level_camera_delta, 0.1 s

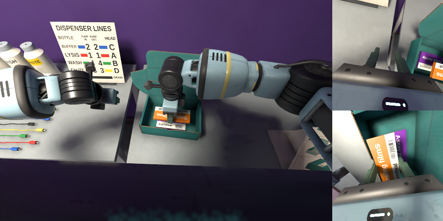R 20 475 307, 1 100 -1, 13 1 99, 57. L -221 436 349, 0 86 51, 100 4 -7, 45. Base. Head 2 56. Camera 592, 0 83 56, 100 0 0

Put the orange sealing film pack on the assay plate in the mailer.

R500502502500500500498 L500500500 B500500500
